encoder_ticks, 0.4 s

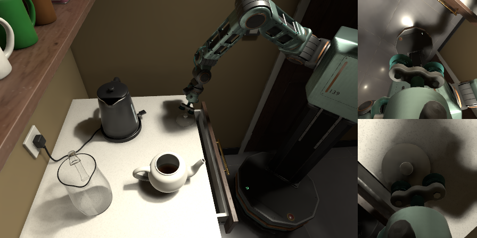R joints 127 21 -47 114 -36 8 124, 432 -550 951, 38 -8 -92, 27 -94 19, 0. L joints 167 -6 60 78 60 -82 152, 381 -49 1409, 2 -8 -100, -46 -89 6, 40. Torso joints 737. Camera 1023 -141 1633, -55 -42 -72, -63 77 3
3498,2285,1517,3349,1635,2134,3463,0,3948,1980,2728,2935,2733,1120,3777,40,737

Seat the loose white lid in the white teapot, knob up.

3463,2300,1545,3319,1646,2147,3476,0,3948,1981,2729,2936,2733,1120,3777,40,737
